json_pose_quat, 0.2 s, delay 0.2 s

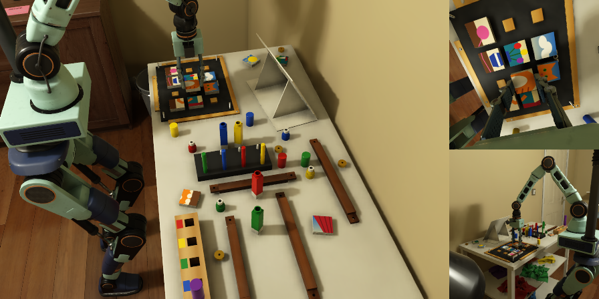R 430 157 859, -1 0 -100, 100 0 -1, 49. Base. Camera 383 -996 1730, 9 68 -73, 98 -17 -4
{"arm": {"position": [0.430, 0.157, 0.859], "rotation": [0.004, -0.707, -0.707, 0.003], "gripper": 0.049}, "base": [0.000, 0.000, 0.000]}

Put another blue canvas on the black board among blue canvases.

{"arm": {"position": [0.431, 0.157, 0.839], "rotation": [-0.002, -0.707, -0.707, 0.011], "gripper": 0.041}}
